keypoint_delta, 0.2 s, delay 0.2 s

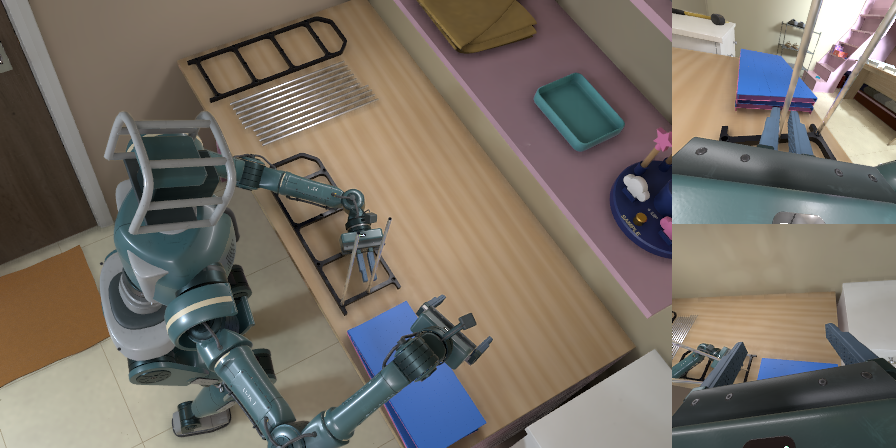R 356 1281 516, 58 57 58, 71 0 -71, 110. L 224 1660 785, 21 18 -96, -98 0 -21, 13. Base. Camera 1728, 7 87 49, 100 -8 0

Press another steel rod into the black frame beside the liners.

R500500500 L474476582524521508521529516 B500500500
